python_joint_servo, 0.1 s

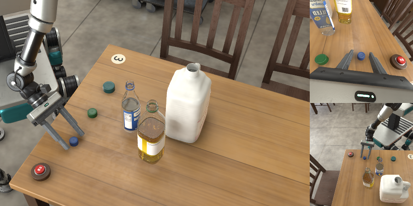R joints -38 81 -31 109 -18 -66 -146, 579 156 20, 68 40 -62, 51 -86 1, 63. Torso joints 276. Camera 1453 68 1205, -59 27 -76, 39 92 2
arm.servo_j([-0.672, 1.422, -0.547, 1.911, -0.319, -1.147, -2.549])
arm.gripper.move(0.063)
torso.move(0.276)

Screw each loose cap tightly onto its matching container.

arm.servo_j([-0.671, 1.424, -0.547, 1.910, -0.318, -1.148, -2.550])
